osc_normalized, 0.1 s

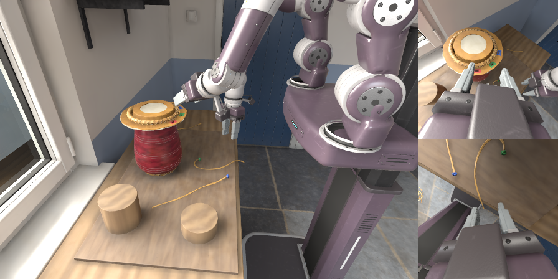R 325 -151 132, 2 10 -99, 67 -74 -6, 44. L 473 -2 336, 54 -62 -57, -78 -63 -6, 60. Base. Camera 358 675 616, 5 -85 -53, -100 -8 2

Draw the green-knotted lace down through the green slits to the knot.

[-0.072, 0.016, -0.084, -0.066, 0.032, 0.017, 0.07, -0.018, 0.018, -0.029, -0.030, 0.014, -0.015, -0.27, 0.000, 0.000, 0.000]
